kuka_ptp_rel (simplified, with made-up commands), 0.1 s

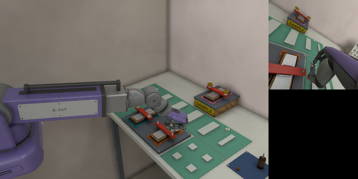R joints 7 83 59 -3 -45 5, 695 -68 79, 0 0 -100, 98 -18 0, 0, tips 18 34 104, 19 60 105, 7 33 77, -8 30 70, -17 31 62. Torso joints 703. Base. Camera 287 -789 766, 26 83 -50, 94 -34 -7

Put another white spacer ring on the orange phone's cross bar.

PTP_REL {A1 -0.27, A2 -0.27, A3 -3.1, A4 -0.25, A5 0.25, A6 0.40}
SET_middle({middle_x 0.0, middle_y -1.0, middle_z -1.1})
SET_ring({ring_x -0.3, ring_y 0.0, ring_z -1.1})
SET_little({little_x 0.0, little_y 0.0, little_z -1.1})
